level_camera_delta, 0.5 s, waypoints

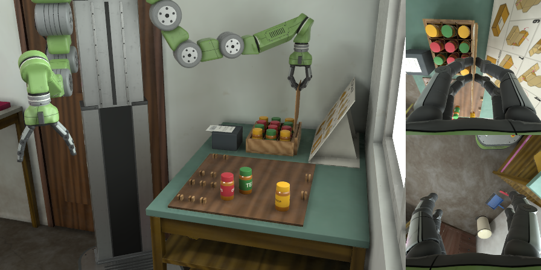R -468 481 1229, 0 100 0, 95 0 30, 126, tips 18 -74 147, 18 74 147, -18 74 147, -18 -74 147. L 395 444 1844, 0 100 1, 96 0 -27, 0, tips 18 7 145, 18 -5 146, -18 -6 146, -18 6 146. Base. Camera 1502, -1 33 94, 100 2 0

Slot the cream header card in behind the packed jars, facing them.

R500500500500500500500 L502526500500499500500t500480488i500531479m500531481r500469480
